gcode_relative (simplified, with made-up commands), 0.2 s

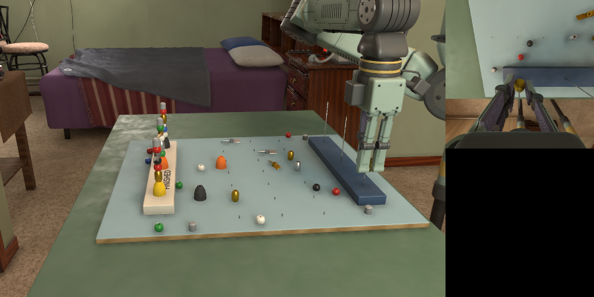R 473 155 80, -1 -1 -100, 1 -100 1, 19. Base. Camera 774 783 355, -7 -93 -37, -100 8 0

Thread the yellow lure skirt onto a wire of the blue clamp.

G91 G1 X0.2 Y0.0 Z-18.0 A0.0 B0.0 C0.0 S15.2
